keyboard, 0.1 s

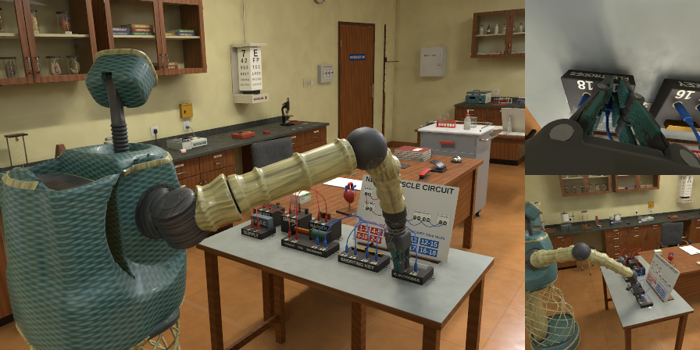R 490 762 1595, 18 97 15, -61 0 79, 10. Base. Camera 817, -1 24 97, 100 4 0

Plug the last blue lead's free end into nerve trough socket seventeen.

> r3 x10
